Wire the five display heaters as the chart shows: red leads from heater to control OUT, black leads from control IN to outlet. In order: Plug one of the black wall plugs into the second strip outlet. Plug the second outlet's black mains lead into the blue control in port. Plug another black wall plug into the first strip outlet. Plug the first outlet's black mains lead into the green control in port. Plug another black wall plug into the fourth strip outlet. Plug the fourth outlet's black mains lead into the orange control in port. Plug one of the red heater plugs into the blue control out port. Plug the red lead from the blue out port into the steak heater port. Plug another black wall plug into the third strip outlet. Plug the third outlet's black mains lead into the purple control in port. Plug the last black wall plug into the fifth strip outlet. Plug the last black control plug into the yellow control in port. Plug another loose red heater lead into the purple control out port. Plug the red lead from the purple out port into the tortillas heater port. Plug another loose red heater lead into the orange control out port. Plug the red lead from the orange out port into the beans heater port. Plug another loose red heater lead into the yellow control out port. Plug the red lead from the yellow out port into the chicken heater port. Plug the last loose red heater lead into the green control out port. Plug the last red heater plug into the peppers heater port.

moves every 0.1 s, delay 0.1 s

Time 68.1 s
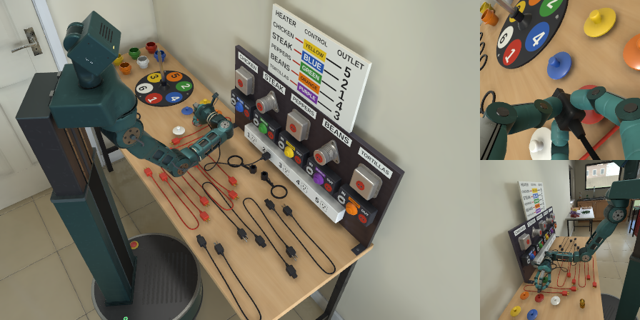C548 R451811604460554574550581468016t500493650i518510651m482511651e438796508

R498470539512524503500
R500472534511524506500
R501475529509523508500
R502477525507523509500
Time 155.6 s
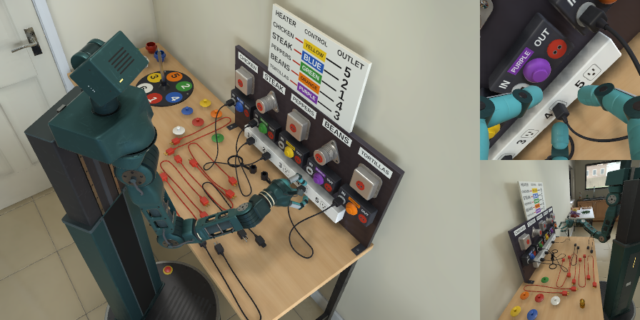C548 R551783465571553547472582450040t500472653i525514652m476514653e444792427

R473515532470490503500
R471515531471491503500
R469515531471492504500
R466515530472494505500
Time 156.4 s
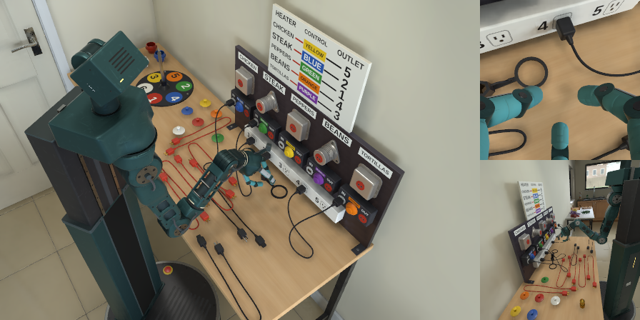C548 R522797490557582500481513403040t500472653i525514652m476514653e445791437

R449511526477503501500
R447511525478503498500
R446511524478503496500
R445513524479501492500
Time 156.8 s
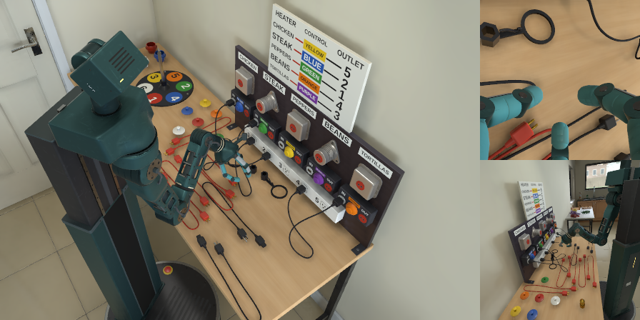C548 R500801500557576470478480405040t500472653i525514652m476514653e441789448

R447516524481499489500
R457517521485497489500
R470515515489496490500
R485509508494497494500
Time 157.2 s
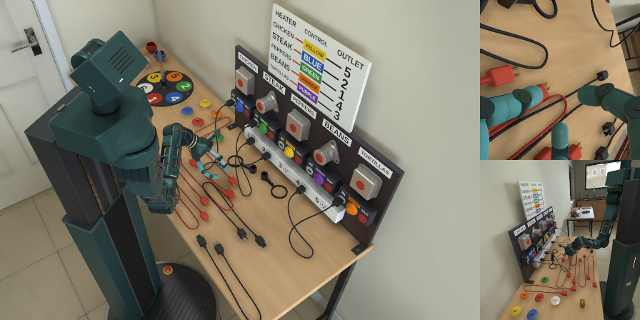C548 R480807508568557454474460412040t500472653i525514652m476514653e433788456

hold
R500500500
hold
R501501499
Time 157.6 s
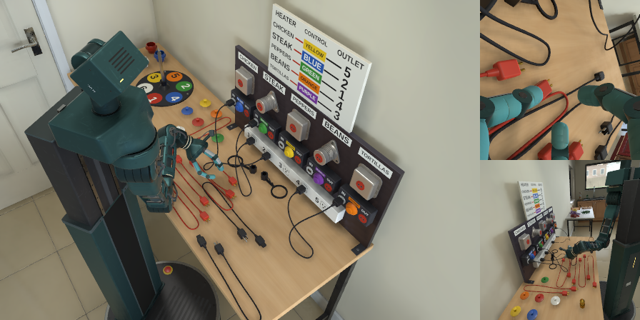C548 R478809510571553453474458413040t500472653i525514652m476514653e431787457

R508509494
R515517487500499501500
R518521483
R518520483
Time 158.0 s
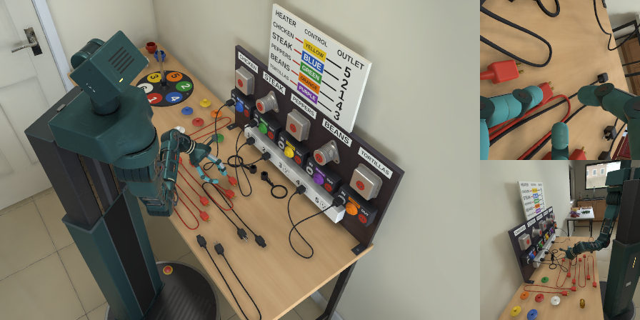C548 R483815505571553454475457413040t500472653i525514652m476514653e432789452

R518521484500499500500
R517521485
R510522491
R503522497
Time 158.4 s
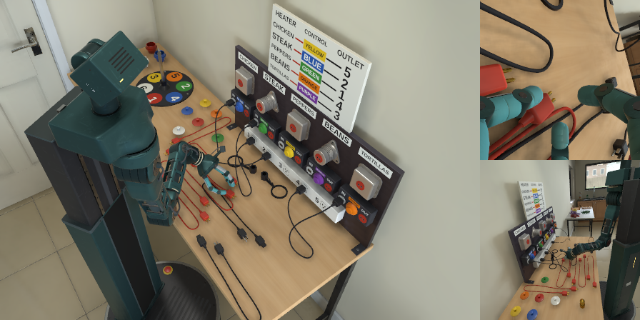C548 R489822500571553454476457413040t500472653i525514652m476514653e433790446

R500518500
R500511500
R500505500
Rt500503500i498499500m502499500
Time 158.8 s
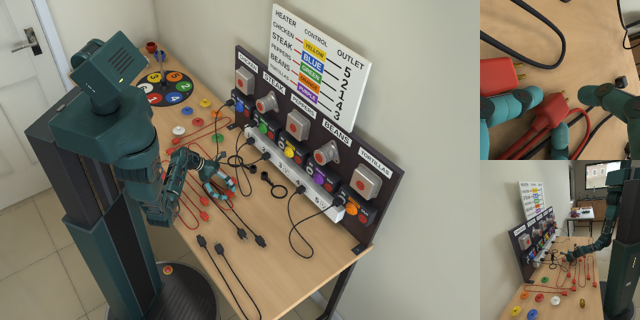C548 R489828499572553454476457413039t500472653i525514652m476514652e433791445

Rt500505500i496498500m504498500
Rt500505500
Ri496498500m503498500
R501502501t500499500i496498500m504498500
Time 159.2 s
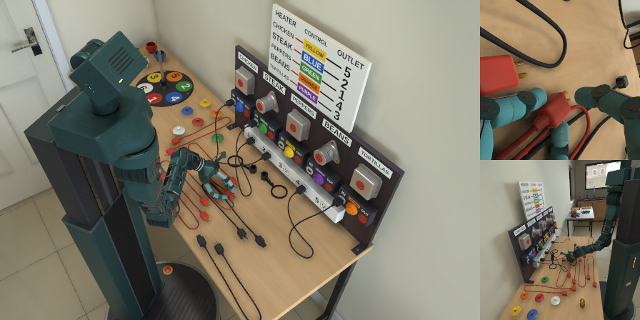C548 R489829499571553454476457413032t500476653i521512652m479512652e433791445

Ri496498500
Ri496498500m504497500
Ri496498500m505497500
Ri496498500
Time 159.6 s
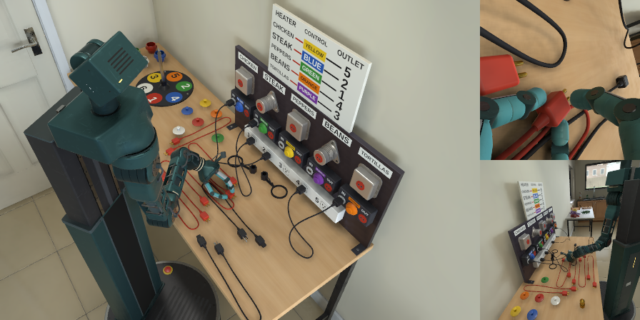C548 R489829499571553454476457413028t500476653i517510652m480511653e433791445

Ri496498500m501499499
Ri496498500
Ri496497500
Ri496497500
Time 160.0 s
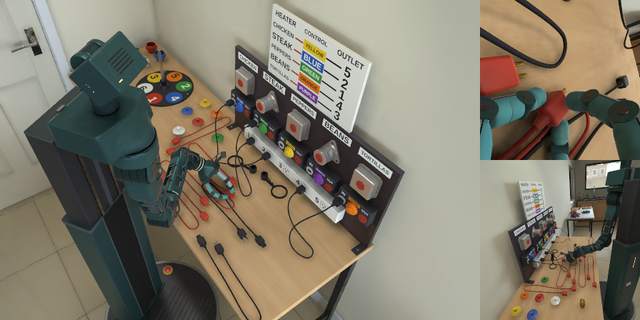C548 R489829499571553454476457413025t500475653i513507653m480511653e433791445

Ri495497500
Ri495497500
Ri495497500
Ri497498500
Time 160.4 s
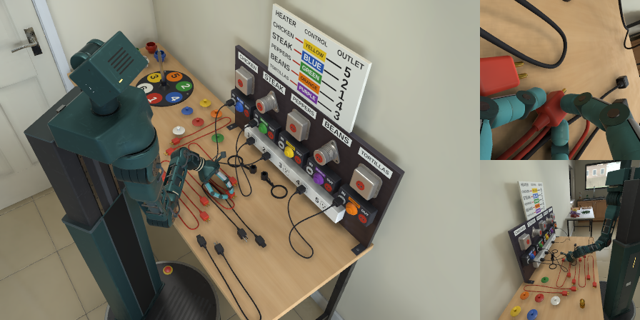C548 R489829499571553454476457413021t500475653i507504654m480512653e433791445

Rt500509497i490494493m511494495
Rt500517493i480489485m521488489
Rt500523489i474485478m528484483
hold
R500498500i475486480
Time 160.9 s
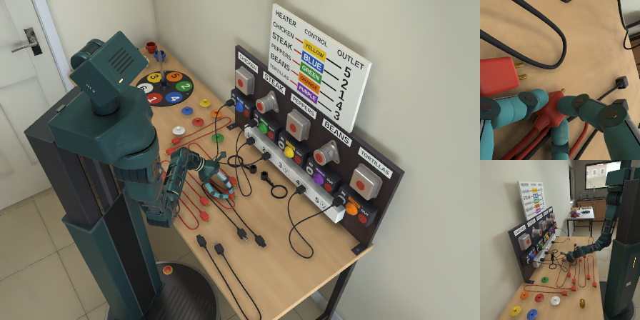C548 R489828499572553454476457413016t500478652i505503651m482510652e433791445

R500493500
R500487500i478487482
R500484500t500518492i483490487m524486486
R500489500t500514494i493496495m519489489
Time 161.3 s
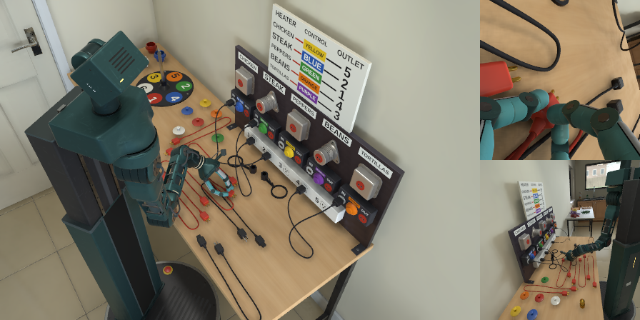C548 R489825499571553454476457413016t500480651i492495642m483510652e433791445

Rt500508496i505503505m514492492
R500499500t500506498i510506509m509495495
Rt500507497i507504506
hold
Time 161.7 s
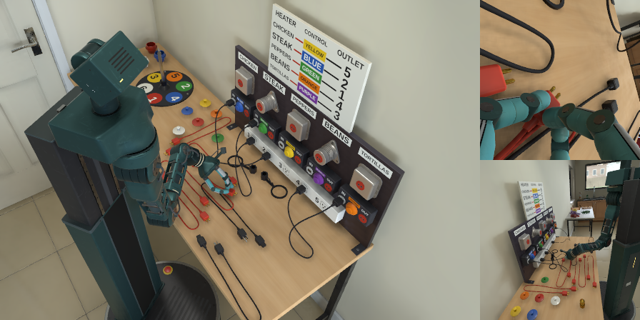C548 R489823499571553454476457413012t500480652i494496645m486508651e433791446

R499498501t500507497i502501501
R493491506t500506498i503502502m506496497
R486483512t500505498m505497497
R482479516500501500500t500504498i504502502
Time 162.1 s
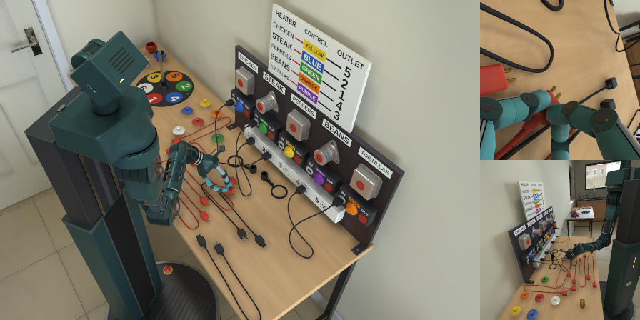C548 R486819502571553454476457413011t500480652i496498646m486508651e433790448

R481477517i503502502m504498498
R481478516500501499500t500503498
R485478513m503498498
R502476501500501498500t500503499i501501501
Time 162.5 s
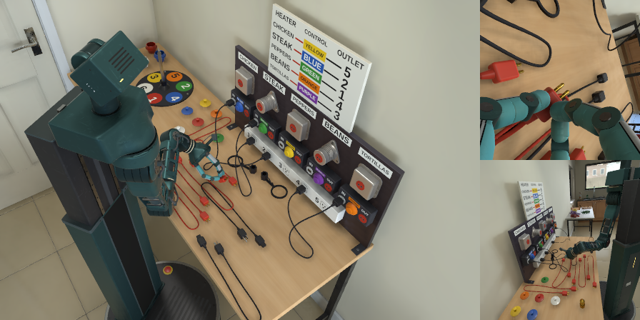C548 R479809508571553454475458413009t500480651i499499648m486508651e431788456

R520475488500501497500
R533482478m503498499
R540491474501499499500
R542500472504498500500t500504498i499500499m504498498
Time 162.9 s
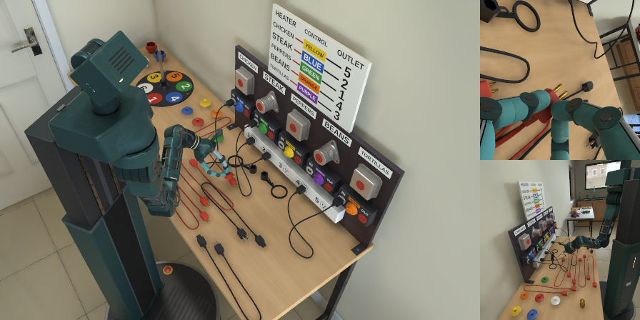C548 R489802503572551453473459413008t500480652i499500649m486508651e433788454

R542506472506498500500t500505498i498499498m506497497
R541511473508497499500t500503499i499500500m504498498
R539515473509496498500i501500501
R535522472505493498500t500504498i499500500m505497497
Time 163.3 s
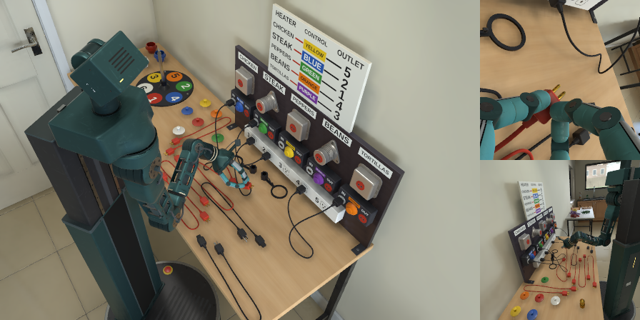C548 R507805491574555461476468408009t500480652i498499648m486508651e436791442

R529528474500491498500t500505498i498499499m506496497
R518529481495490499500t500506497i497498497m507496496
R508527489492490499500t500508497i496498497m509495496
R503524495494494499500t500506497i498499498m507496496
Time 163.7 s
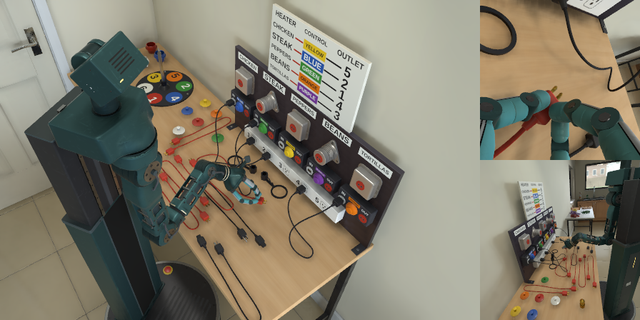C548 R518816482579553470487466407010t500480651i497498647m486508651e433793431

R500522498497498500500t500503499i503502503m503498499
R500516500t500502499i505503503m502499499
R500511501
Rt500499500i508505503m499500500
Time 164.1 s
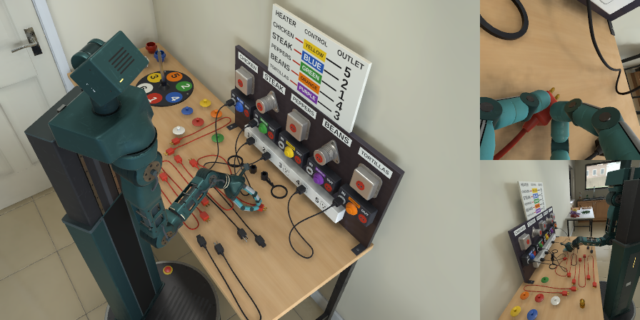C548 R518824481580552470490462408008t500480651i499499648m486508651e431793428

Rt500494501i518510504m493504501
Rt500490501i524514503m490506501
Rt500490501m490506501
Rt500493501
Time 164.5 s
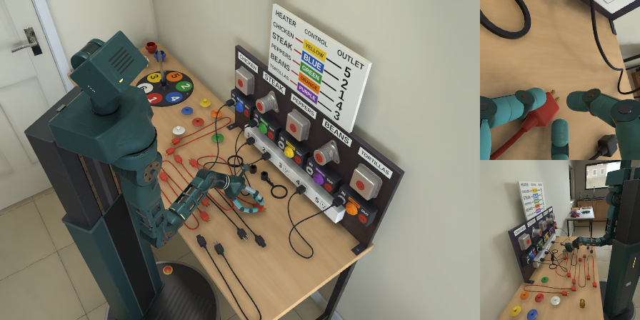C548 R518825481580552470490462408032t500473652i518511652m478513652e432793428

Rt500498500
hold
Rt500501500
hold
R500499500
R500498500
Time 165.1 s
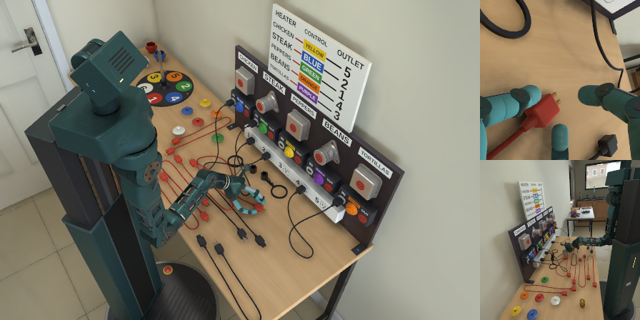C548 R518825481580552470490462408043t500470652i525515652m474515652e432793428

R500496500
R500488500
R499480501
R496477509
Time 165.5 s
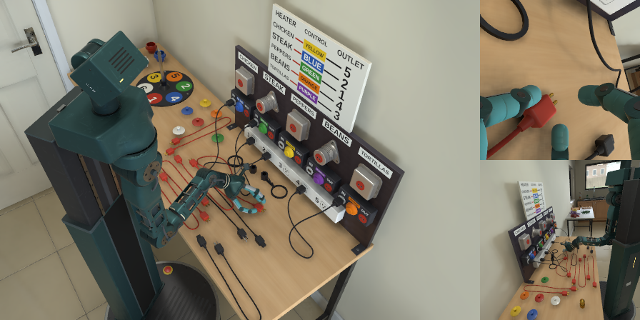C548 R518823481580552470490462408043t500470652i525515652m474515652e432793429

R493479516
R494488513
hold
R500500500
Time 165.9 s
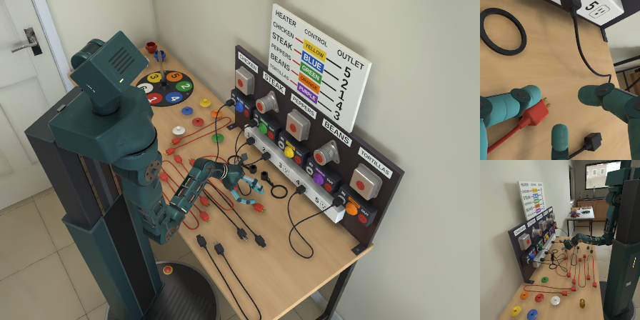C548 R516814486580552471490462408043t500470652i525515652m474515652e434793432

hold
hold
hold
R505515494499510505500t500503499i497498499m503498499
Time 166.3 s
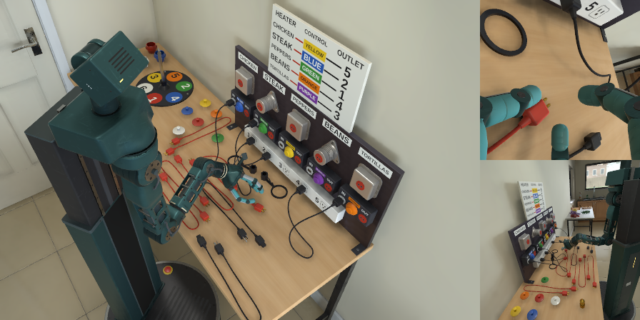C548 R516814486580552470490462408043t500470652i525515652m474515652e434793432

R509529488498519509500t500510497i489493496m512493496
R508531491499515507500t500504499i496498499m505497499
R503526497t500498501i503502501m498501501
R500517499t500495502
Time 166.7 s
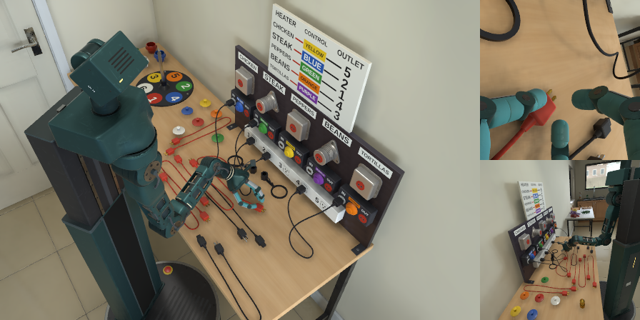C548 R518824482569557456477459412027t500477651i519511650m481511650e438792438

R499510499i500500501m497502501
R499504500500500500500i498499501
Ri497498501
Ri497498500
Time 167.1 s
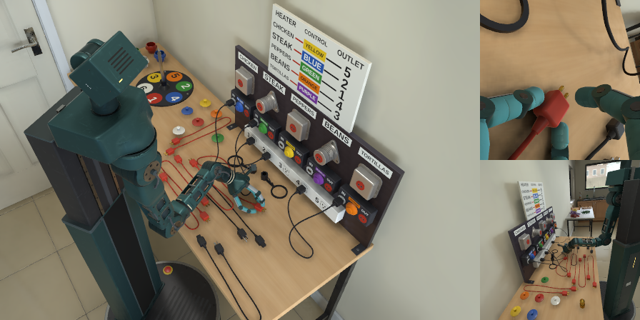C548 R518828482569557456476460412036t500473652i522512652m477513652e438792438

Ri496498500
Ri496497500
Ri496498500
Ri496497500
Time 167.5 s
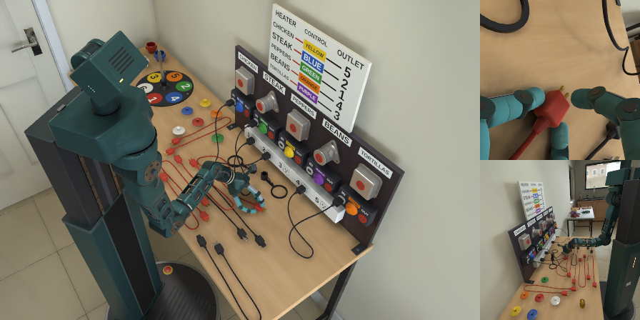C548 R518829482569557455476460412032t500474652i518510652m477513652e438792438

Ri496497500
Ri496497500
Ri495497500
Ri495497500
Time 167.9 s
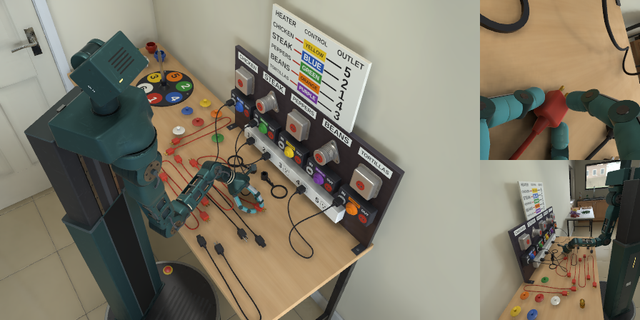C548 R518829482569557455476460412029t500474652i513508653m477513652e438792438

Ri495497500
Ri495497500
Ri495497500
Rt500505499i493496495m506496498
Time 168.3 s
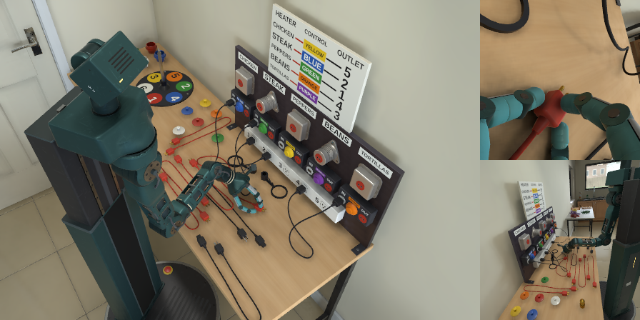C548 R518829482569557455476460412025t500474652i508505653m477513652e438792438

hold
R500498500i493496495
R500492500t500502499
R500486500t500504499i493496497m505497499
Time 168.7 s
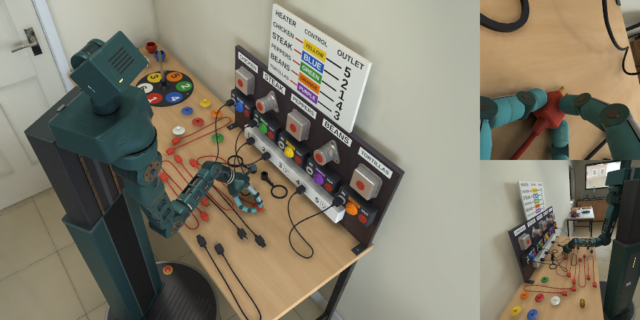C548 R518828482569557455477459412019t500476652i506504652m481511651e438792438

R500484500t500506498m506496498
R500489500t500507498m508495497
R500495500t500508497i495497498m509494496
Rt500509497i494497497m510493495
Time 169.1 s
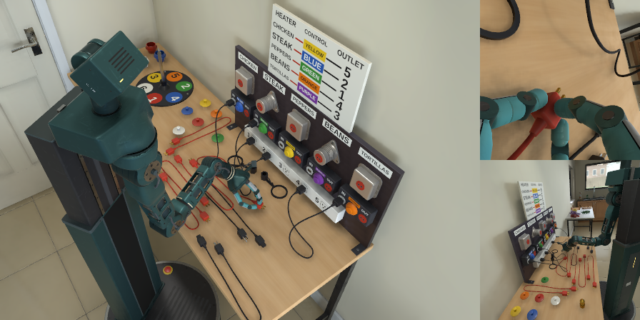C548 R518823482568558456477459412015t500477652i502501650m481511651e438792438

Rt500510496i493496496m511493494
Rm512492494
Rt500511495i492495495m513491493
Rt500512494i491495494m514490492
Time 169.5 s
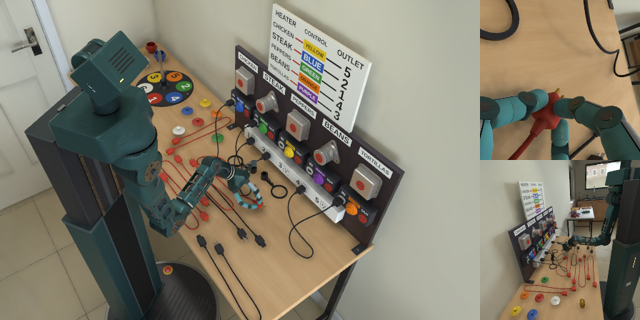C548 R518823482568558455477459412014t500478652i502501650m482511651e438792438

Rt500513494m515490492
Rt500514494i490494493m516489491
R500494503501499499500i489494493m517488490
R499479511503497498500t500515493i488493492m518487489
